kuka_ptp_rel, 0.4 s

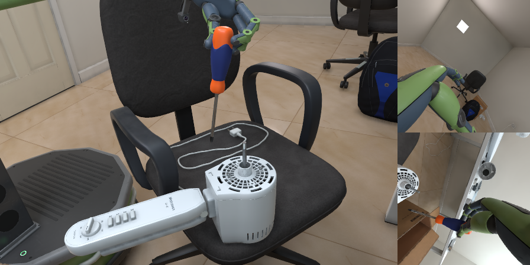R joints 45 46 -30 127 58 -64 -72, 16 -724 850, -92 -25 -29, 31 -94 -15, 25, tips 19 45 146, 26 86 145, 6 85 147. L joints -21 52 0 139 -4 -83 56, 533 -87 1014, 38 -88 -27, -92 -36 -12, 118, tips 15 27 141, 23 -110 144, 6 -110 144. Torso joints 526. Camera -432 -980 987, 72 47 -52, 50 -86 -10

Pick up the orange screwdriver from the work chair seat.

R: PTP_REL {A1 3.03, A2 7.21, A3 0.50, A4 -0.85, A5 -8.48, A6 -5.63, A7 6.60}
R: GRIP(9.9)
L: PTP_REL {A1 0.00, A2 -0.10, A3 0.00, A4 0.06, A5 -0.01, A6 0.03, A7 0.01}
